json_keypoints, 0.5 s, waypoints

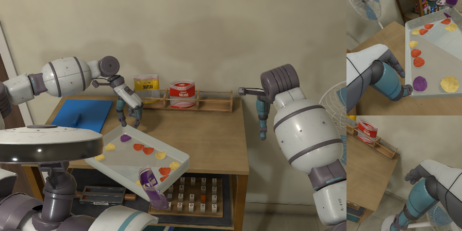R 741 -373 227, 0 0 -100, 98 20 0, 119, tips 21 -14 152, 30 130 154, 6 130 155. L 775 171 63, -16 8 -98, -3 100 9, 11, tips 26 -37 153, 23 -83 155, 8 -54 86. Camera -256 -485 947, 75 33 -58, 38 -93 -4
{"right": {"points": [740.4, -372.2, 347.1, 672.5, -386.7, 227.1, 808.6, -358.7, 227.1], "thumb": [21.4, -13.6, 151.9], "index": [29.9, 129.6, 153.6], "middle": [5.8, 130.3, 154.5]}, "left": {"points": [793.7, 161.5, 181.1, 774.3, 186.7, 64.3, 775.4, 155.4, 61.6], "thumb": [26.3, -37.0, 152.7], "index": [22.7, -83.4, 154.8], "middle": [8.4, -54.2, 85.7]}}

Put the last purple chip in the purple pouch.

{"right": {"points": [740.5, -372.3, 347.4, 672.6, -386.7, 227.4, 808.7, -358.7, 227.4], "thumb": [21.2, -13.5, 151.9], "middle": [5.7, 130.2, 154.5]}, "left": {"points": [789.2, 154.2, 178.1, 761.1, 177.4, 63.3, 757.8, 157.7, 61.9], "thumb": [22.1, -39.9, 152.6], "index": [23.7, -76.8, 153.8], "middle": [8.6, -54.7, 83.7]}}
